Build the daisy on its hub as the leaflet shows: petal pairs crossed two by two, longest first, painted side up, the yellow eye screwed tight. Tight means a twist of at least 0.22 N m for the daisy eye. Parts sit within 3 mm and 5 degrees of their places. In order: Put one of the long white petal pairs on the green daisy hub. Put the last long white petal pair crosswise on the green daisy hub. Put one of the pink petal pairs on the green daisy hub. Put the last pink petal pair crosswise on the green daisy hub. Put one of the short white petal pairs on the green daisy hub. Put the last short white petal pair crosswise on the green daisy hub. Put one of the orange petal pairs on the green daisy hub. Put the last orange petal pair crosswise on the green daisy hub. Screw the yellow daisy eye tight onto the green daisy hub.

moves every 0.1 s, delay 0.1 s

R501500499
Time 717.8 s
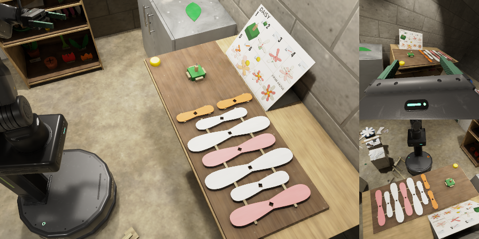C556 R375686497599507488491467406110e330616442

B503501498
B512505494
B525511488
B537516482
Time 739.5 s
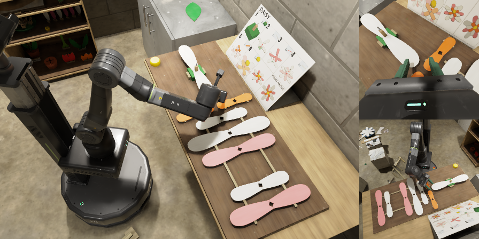C556 R542740446525573564593501462052e441668411

R512508462498519500500
R511508463498519500500
R510509464499519500500
R509509464499519500500
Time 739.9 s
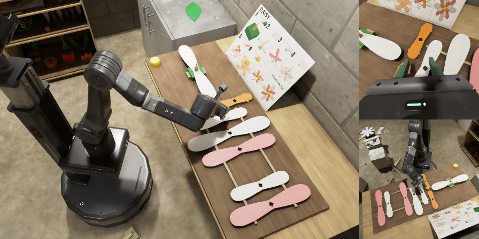C556 R547744427544574552576500435052e438667408

R508509466499519500500
R508508467499520499500
R506508470500519499500
R505507473500518499500
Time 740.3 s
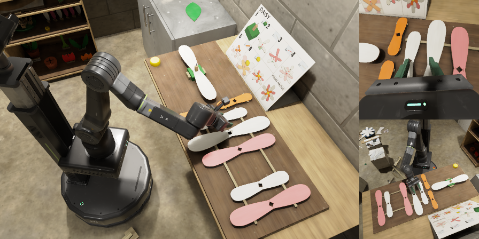C556 R551748413557574537555500417052e437667406

R504506478500515500500
R503504483500512500500
R501502490500507500500
hold
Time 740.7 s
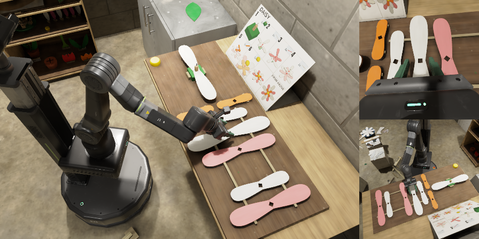C556 R553751404563573525537500407052e437667405

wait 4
R499499501
hold
R499500501
hold
hold
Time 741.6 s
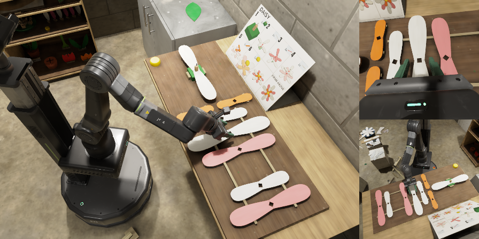C556 R553751404563573525536500407052e436666406

R503505502
R506512503
R507515504
R506513504
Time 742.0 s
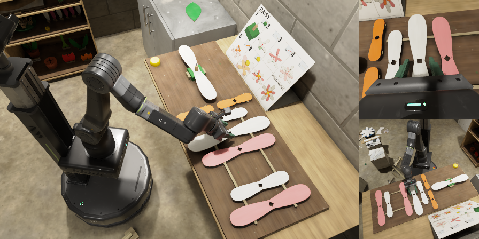C556 R555753404563573525536500407052e439667405

R505509503
R503505501
hold
hold
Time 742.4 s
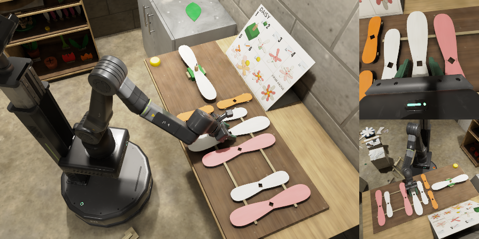C556 R557758405563573525536500407052e443669405

R499499501500500499460
R499499501500500499460
R499499500500500500460
R499499500
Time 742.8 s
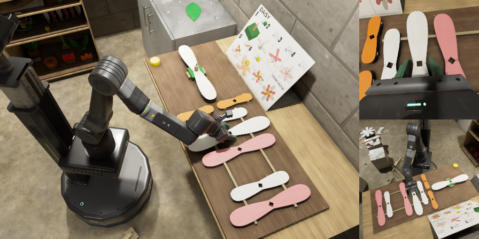C556 R557758406564573525537500407052e443669405

R499500500500500500464
hold
hold
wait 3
R499493500
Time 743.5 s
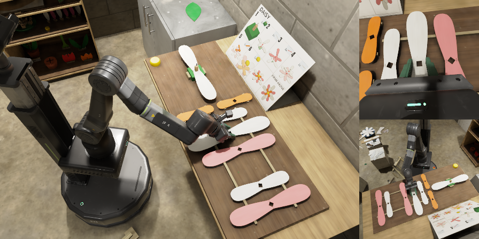C556 R557758405564573525536500407035e443669405

R498485502500500499500
R491475512502501496500
R483471525505501493500
R478473536507503490500
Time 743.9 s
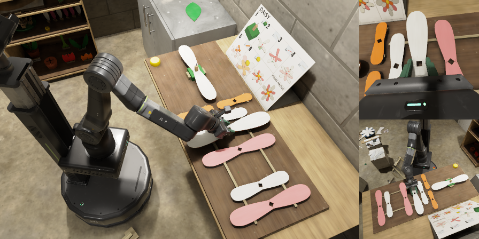C556 R555751409566570526536501407035e439667406

R476481543507505490500
R475487546505508492500
R475490546502511493500
R476495546498512496500
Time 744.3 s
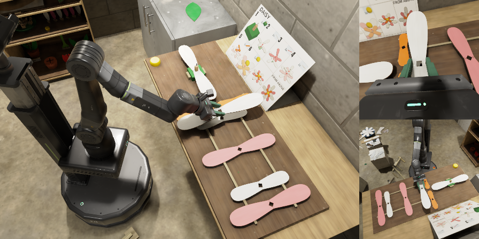C556 R545743427577558525527505404035e424662415

R478499547495511498500
R480499548493510499500
R480499548493508500500
R481498549494505503500
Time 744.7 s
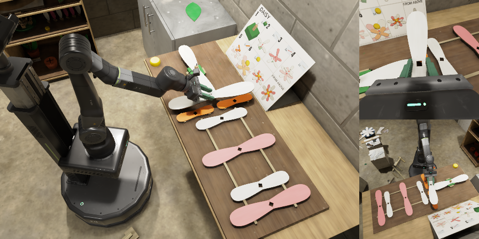C556 R536742447582557507511496401035e415661421

R483493549497502504500
R484491551500497507500
R485488552501492508500
R486488554502488509500
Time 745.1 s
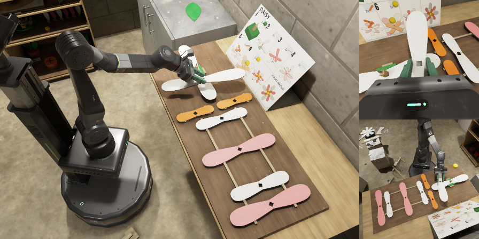C556 R529739469577563505512494401035e413661426

R487490553503485509500
R490498546503485508500
R492506537502487507500
R496506521501492504500
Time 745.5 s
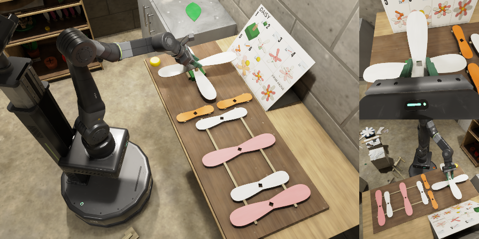C556 R524737490566572522532499405035e414661429

R498502507
R499500499500499500500
hold
hold
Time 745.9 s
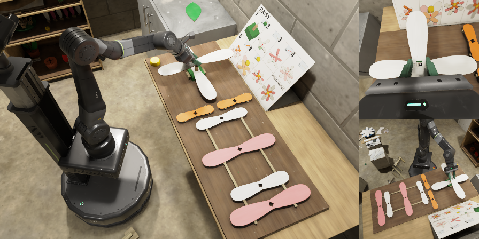C556 R523739494563573525537500407035e416662431

R500499499
hold
R500499498
R501499498
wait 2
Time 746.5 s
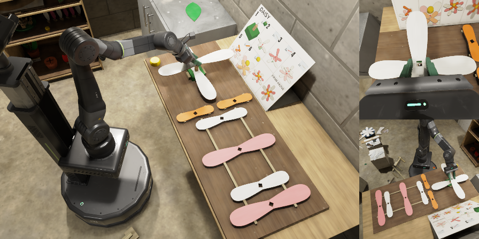C556 R524738494563573525537500407035e416662431

hold
R499500499
R498502499500501500500
R498503499
R499504499
R500505499
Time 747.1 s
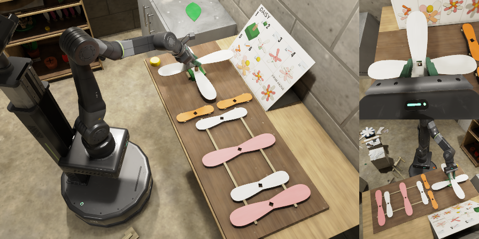C556 R523739493564573525536500407035e416662431

R500505499
R500505499
R499504499
R499505499
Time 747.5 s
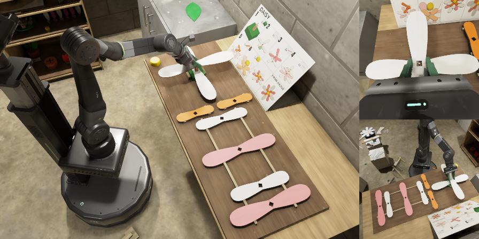C556 R523742493564573525536500407035e417662432

R499505499
R500505499
R500504499
R500504499
